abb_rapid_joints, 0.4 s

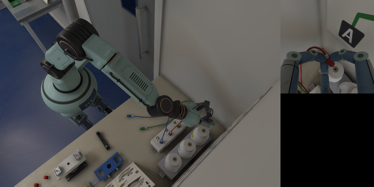R joints -1 30 88 88 27 12, 712 125 211, 70 47 -54, 27 -87 -40, 8, tips 0 -11 130, 12 8 133, -9 -2 131. Torso joints 269. Base. Camera 656 -250 922, -31 40 -86, 84 54 -5
MoveAbsJ [-0.9,30.4,87.9,87.7,27.0,12.0], vmax, fine, tool0;
g_MoveTo 7.6;
Set_thumb [0.0,-11.2,130.4];
Set_index [12.1,8.2,132.9];
Set_middle [-9.3,-1.9,130.8];
Set_torso [269.2];
Set_base [0.0,0.0,0.0];

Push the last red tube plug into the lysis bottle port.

MoveAbsJ [1.1,33.1,85.6,88.8,28.7,43.2], vmax, fine, tool0;
g_MoveTo 0.0;
Set_thumb [0.0,-5.3,126.6];
Set_index [-3.9,-2.3,120.9];
Set_middle [4.7,-2.8,121.9];
